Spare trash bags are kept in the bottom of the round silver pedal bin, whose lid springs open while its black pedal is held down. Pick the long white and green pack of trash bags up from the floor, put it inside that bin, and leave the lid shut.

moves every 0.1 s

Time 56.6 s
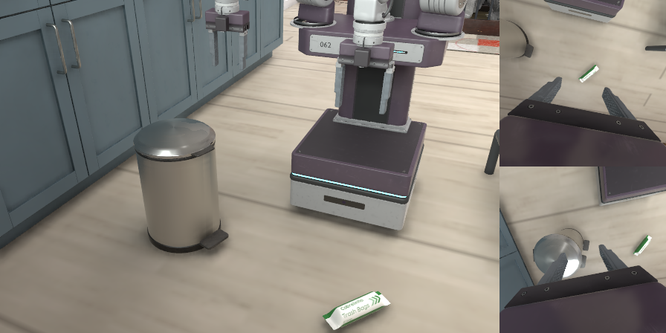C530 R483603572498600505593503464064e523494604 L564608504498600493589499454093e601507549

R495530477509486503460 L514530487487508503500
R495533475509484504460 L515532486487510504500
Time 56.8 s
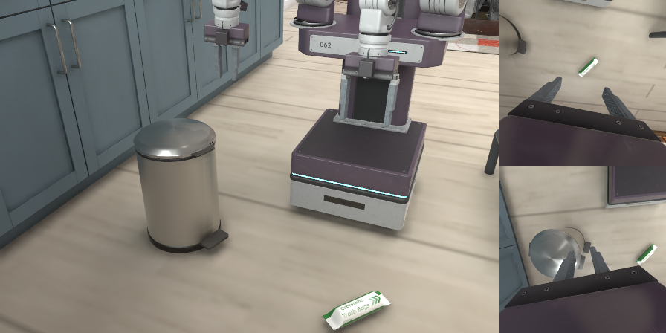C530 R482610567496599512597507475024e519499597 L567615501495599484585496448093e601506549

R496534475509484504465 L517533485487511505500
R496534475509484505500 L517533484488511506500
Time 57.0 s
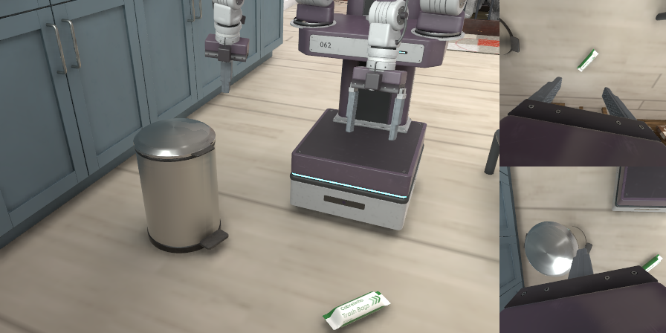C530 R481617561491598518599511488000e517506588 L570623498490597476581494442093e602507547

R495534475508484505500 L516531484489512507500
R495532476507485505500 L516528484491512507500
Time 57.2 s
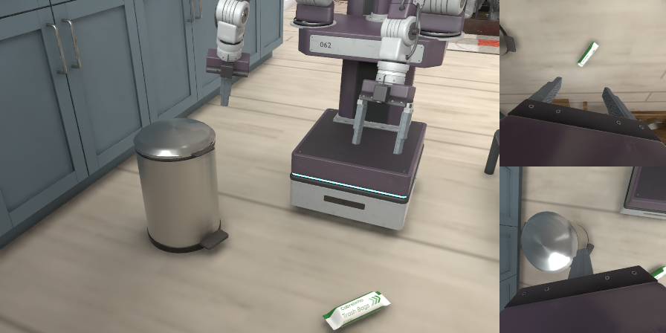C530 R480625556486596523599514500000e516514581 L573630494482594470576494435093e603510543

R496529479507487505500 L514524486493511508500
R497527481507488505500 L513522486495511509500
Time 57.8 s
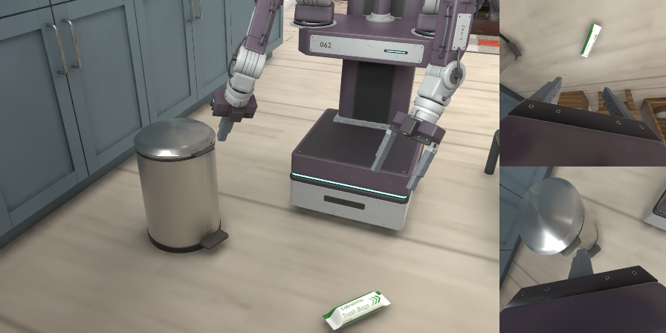C530 R477645543467588533592522534000e519540565 L582646485455584469556499417093e616526526

R492533483507485507500 L516524488495512510500
R492529487506486506500 L515521490495511510500
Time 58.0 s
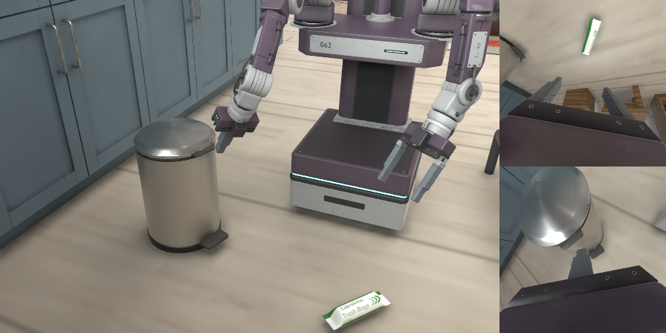C530 R475652539459585534586524544000e521551562 L586651482446579471549501413093e623534521

R494517493503491504500 L509512494496506506500
R497506498 L504503498
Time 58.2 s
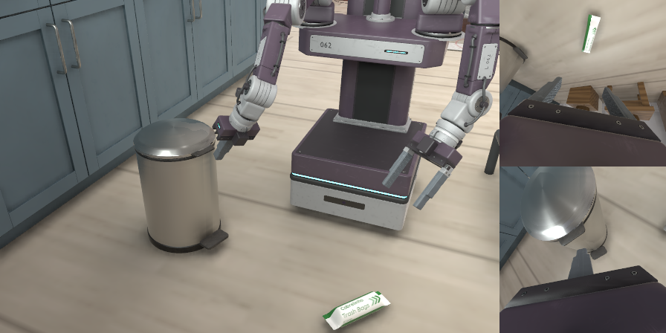C530 R474655538456583534584525549000e523558561 L587653481442576471545500411093e628539519

R499500500
L500499500500500500500
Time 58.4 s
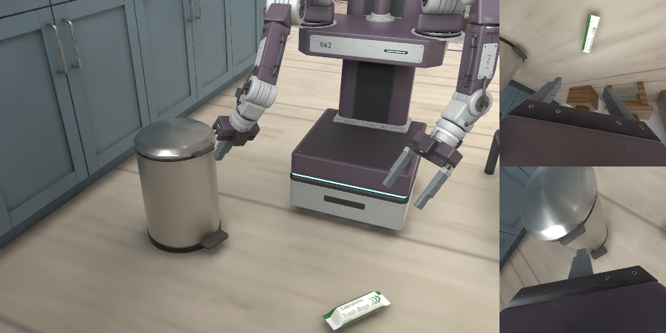C530 R474655538455583533583525549000e523558561 L587653481443576471545500411093e628540518

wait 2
L500499501
hold
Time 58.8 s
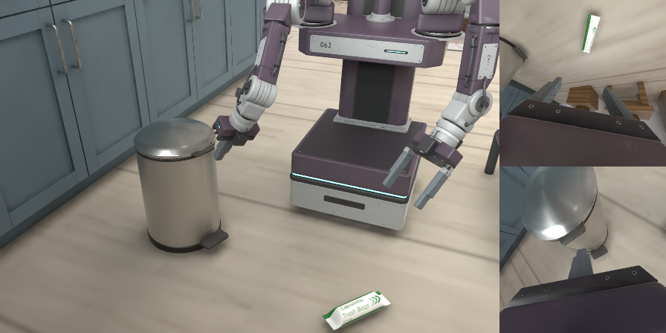C530 R474655538455583533583525549000e523557561 L587653481443576471545500411093e628540518

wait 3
L500500500
R500503500e500506500 L500503500e500505500
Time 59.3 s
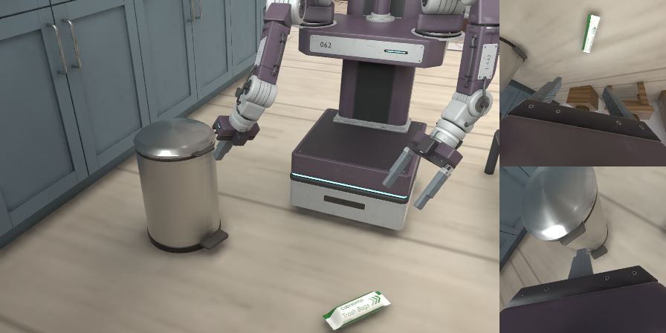C530 R474655538455583533583525549000e523557561 L587653481442576471545500411093e628540518

R500508500e500511500 L500508501e500509500
R500513501e500515500 L500513501e500513500
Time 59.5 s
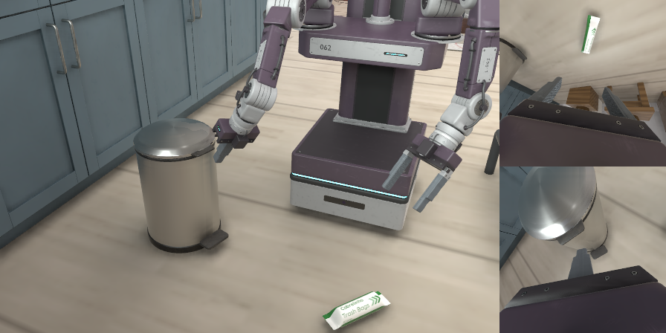C530 R474658538455583533583525549000e523560561 L587656481443577471545500411093e628542518

R500516501e500518500 L500517501e500518500
R500521501e500523500 L500521500e500522500
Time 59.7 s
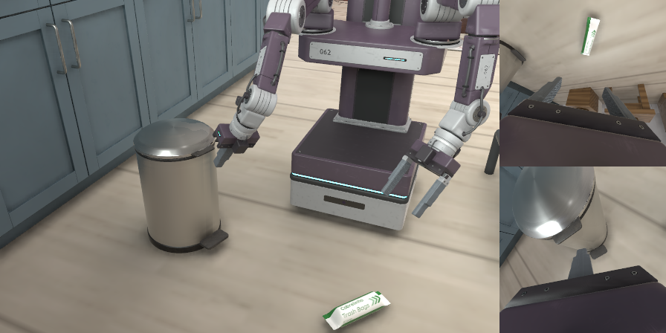C530 R474662538455583533583525549000e523563561 L587660481443577471545500411093e628546518

R500524500e500527500 L500524500e500525499
R500523500e500526500 L500523500e500523499
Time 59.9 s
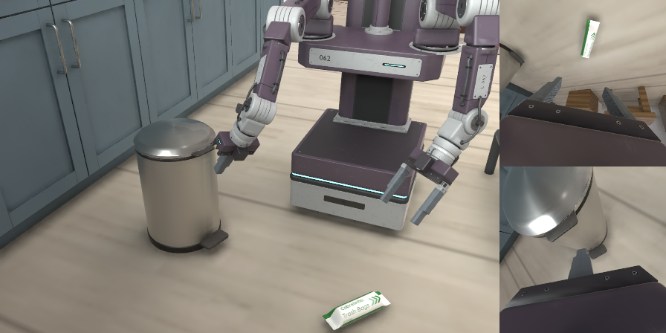C530 R474668538455583533583525549000e523569561 L587666481442577471545500411093e628551518

R500520500e500522500 L501520501e500521500
R500519501e500521500 L501518501e500520500
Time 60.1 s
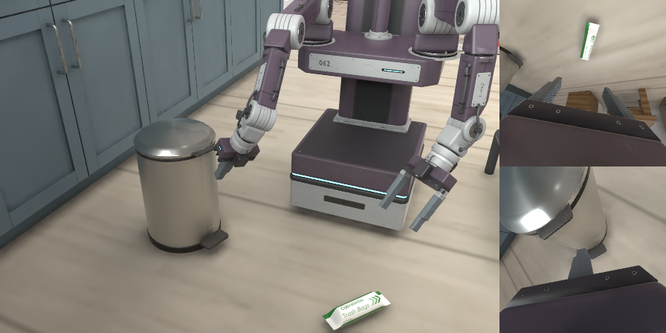C530 R474672538455583533583525549000e523574561 L587670481443577471545500411093e628556518

R500518501e500520500 L500517500e499518500
R500515501e500517500 L500515500e499517500
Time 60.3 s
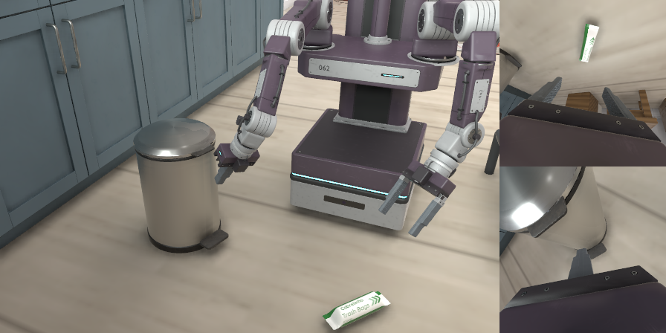C530 R474676538455583533583525549000e523578561 L587674481443576471545500411093e628559518

R500515500e500517500 L500516501e499517500
R500515500e500517500 L500515501e499516500
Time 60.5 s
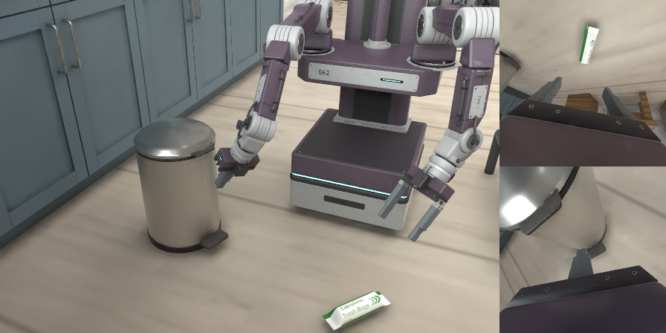C530 R474680538455583533583525549000e523581561 L587678481443577471545500411093e628563518

R500515501e500517500 L500514500e499516500
R500514500e500516500 L500514500e500515501
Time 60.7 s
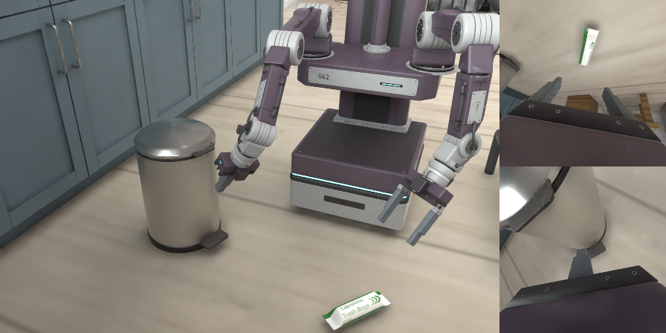C530 R474683538455583533583525549000e523584561 L587681481443576471545500411093e628566518

R500519500e500521500 L500519500e499520500
R500519501e500521500 L500519501e499520500
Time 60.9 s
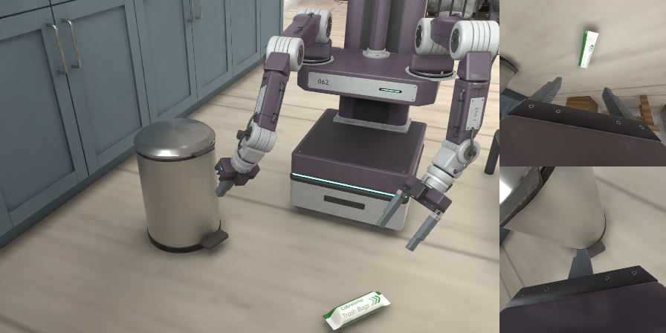C530 R474687538455583533583525549000e523589561 L587685481443577471545500411093e628570518

R500518501e500520500 L500518500e500519500
R500517500e500519500 L500517500e500519500
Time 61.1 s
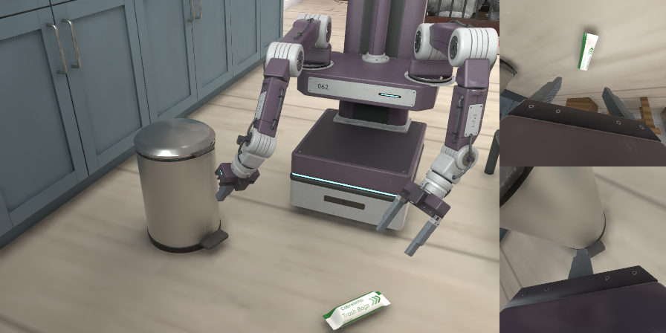C530 R474691538455583533583525549000e523593561 L587689481443576471545500411093e628575518

R501518500e500520500 L500518500e500519500
R500518500e500520500 L500517501e500518500
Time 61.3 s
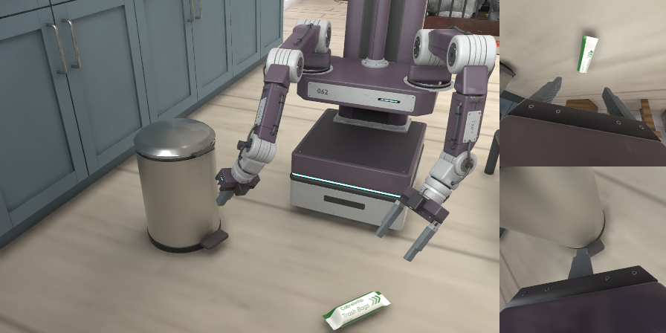C530 R474695538455583533583525549000e523597561 L587693481443576471545500411093e628579518

R500517501e500520500 L500517501e500518500
R500515501e500517500 L500516500e500517500
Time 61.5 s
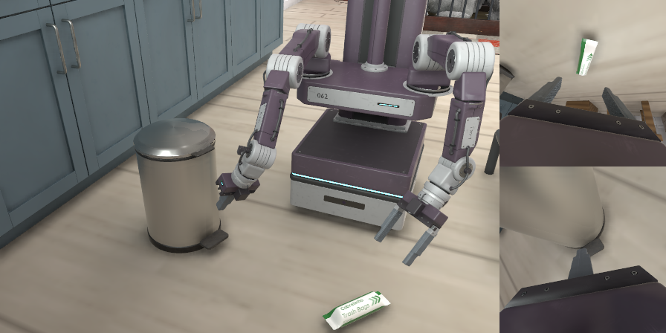C530 R474699538455583533583525549000e523601561 L587697481443576471545500411093e628582518

R500515500e500517500 L500515500e500517500
R500516500e500518500 L500515500e500517501
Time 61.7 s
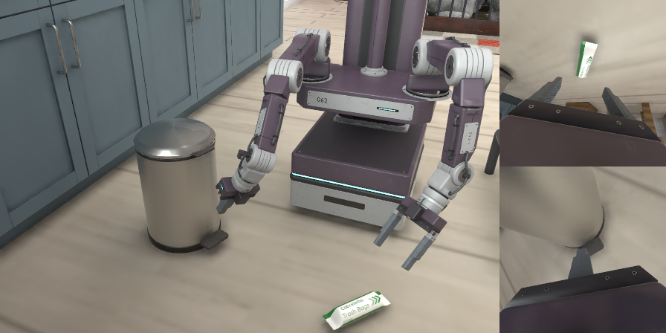C530 R474703538455583533583525549000e523604561 L587701481442576471545500411093e628586518

R500519501e500521500 L500518500e499519501
R500521500e500523500 L500522500e500523500
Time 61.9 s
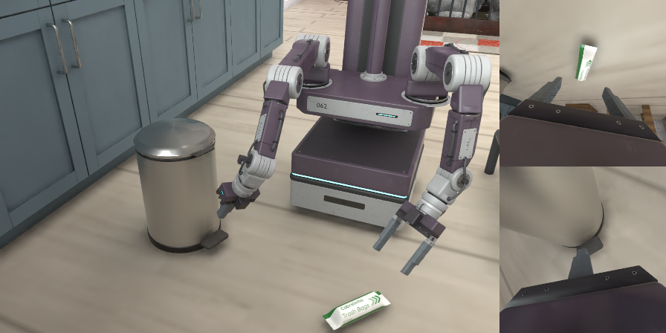C530 R474707538455583533583525549000e523608561 L587705481443577471545500411093e628590518

R500521500e500523500 L500521500e500522500
R501520500e500522500 L500520501e500521500
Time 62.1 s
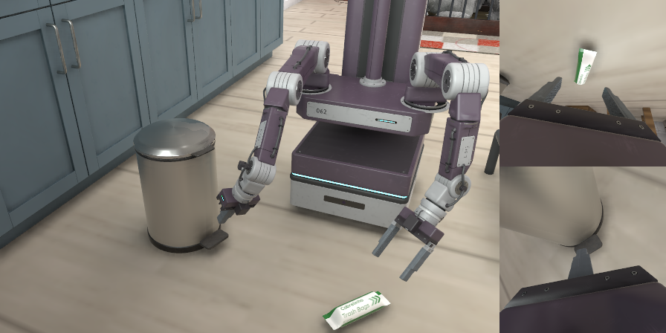C530 R474712538455583533583525549000e523613561 L587710481443576471545500411093e628595518

R500519501e500521500 L500519501e500520500
R500518501e500520500 L500518500e500519500
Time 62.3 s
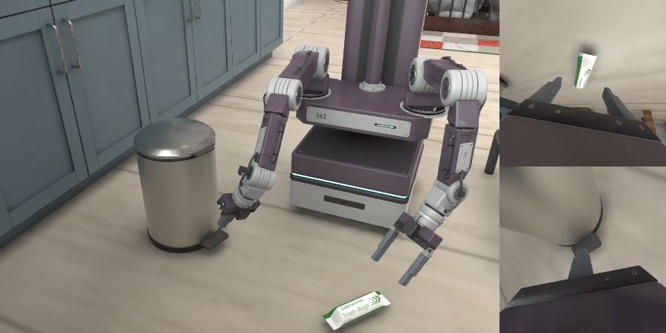C530 R474716538455583533583525549000e523617561 L587714481443576471545500411093e628599518

R500515500e500517500 L500515500e500516501
R500511500e500513500 L500510500e500512502
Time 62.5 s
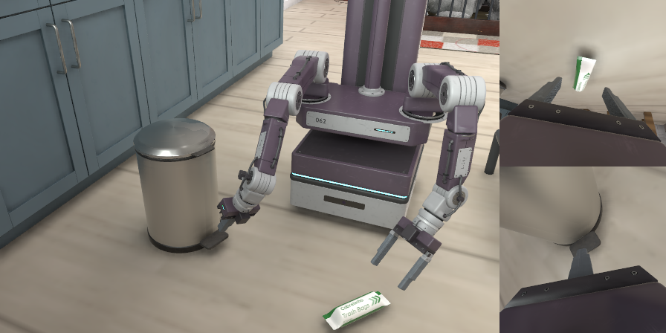C530 R474719538455583533583525549000e523621561 L587717481443577471545500411093e628603518

R500506500 L500505500
R500501500
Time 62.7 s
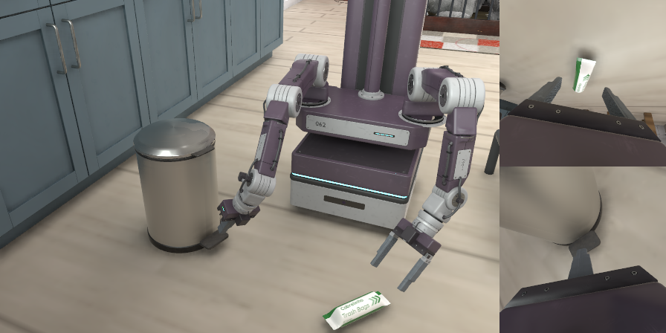C530 R474720538455583533583525549000e523622561 L587718481443576471545500411093e628604519

hold
hold
hold
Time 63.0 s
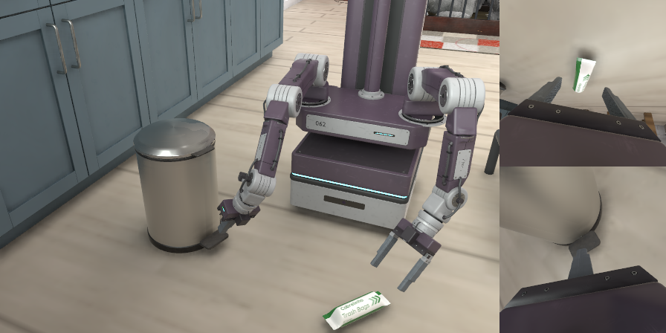C530 R474720538455583533583525549000e523622561 L587718481443576471545500411093e628604519

L496510498
L492520496
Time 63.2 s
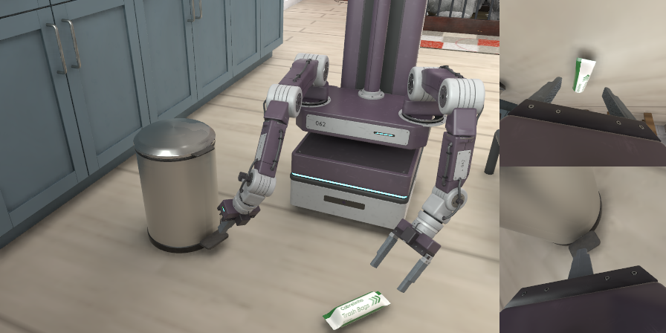C530 R474720538455583533583525549000e523622561 L586720481442576471545500411093e627606518

L489528495
L487531494
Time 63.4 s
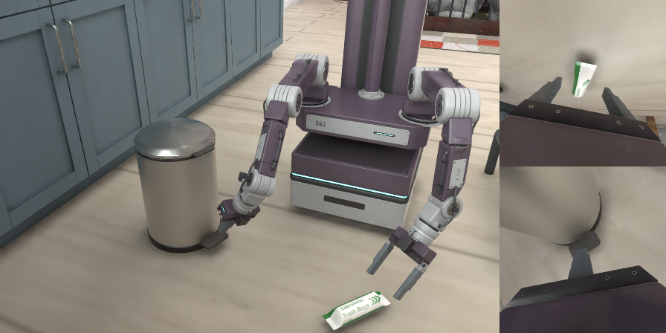C530 R474720538455583533583525549000e523622561 L584726480442577471545500411093e626612517

L488530494
L489527495
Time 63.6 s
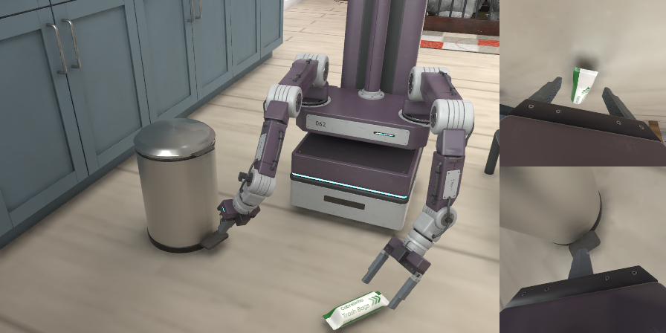C530 R474720538455583533583525549000e523622561 L581733478442577471545501411093e624620517

L491521496
L494515496
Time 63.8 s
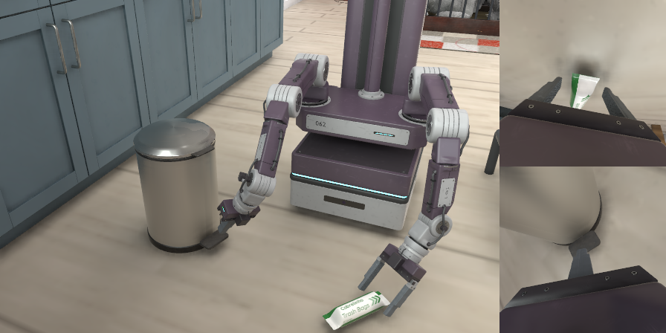C530 R474720538455583533583525549000e523622561 L579738478442577471545501411093e622625517

L497507498
L499502499
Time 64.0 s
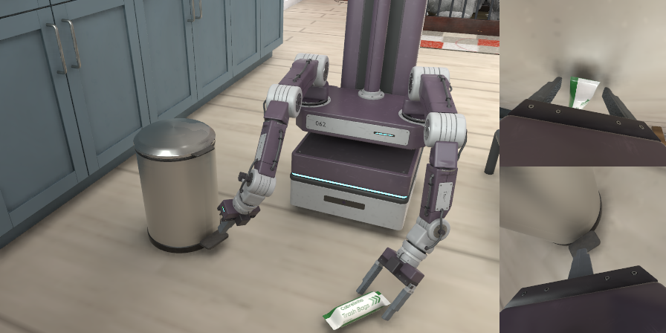C530 R474720538455583533583525549000e523622561 L578740477442576471545500411093e622627517

hold
L500499500500499499460
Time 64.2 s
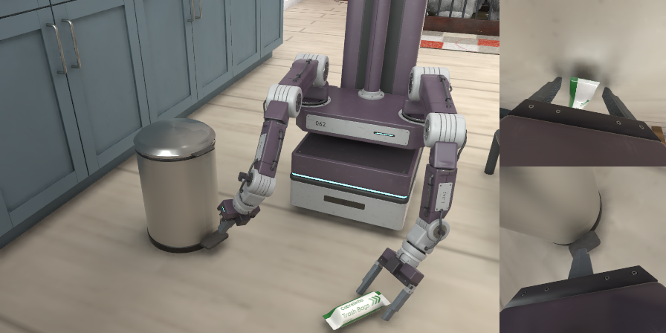C530 R474720538455583533583525549000e523622561 L578740477442576471545500411093e621627517

L500499500500499499460
L500499500500500500460
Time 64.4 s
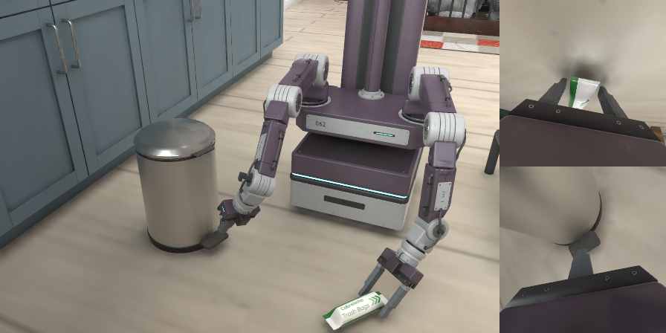C530 R474720538455583533583525549000e523622561 L578740477443577471546500411057e621627518

L500499500500500500460
L500499500500500500490
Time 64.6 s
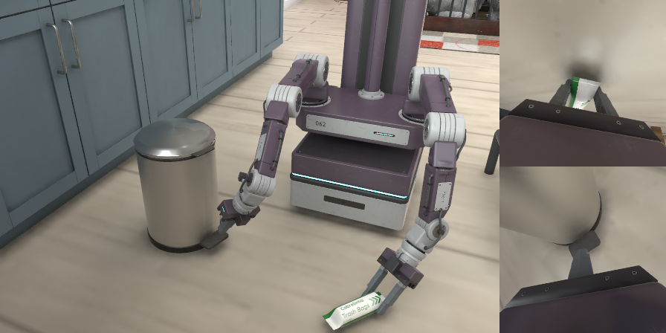C530 R474720538455583533583525549000e523623561 L578740477443577471546500411049e621627518

L500499500499500500490
L500499500499500500490
